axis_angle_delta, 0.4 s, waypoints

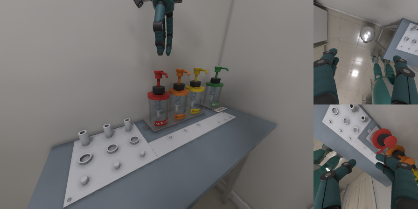R 407 -320 317, 1 -2 -100, 51 -86 2, 46, tips 0 -32 146, 12 31 146, -12 31 147. L 490 290 369, 0 0 -100, 0 -100 0, 126, tips 0 75 145, 12 -74 147, -12 -74 147. Base. Head -45 24. Camera 173 -65 293, 65 -64 -41, -70 -71 0

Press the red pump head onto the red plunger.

done
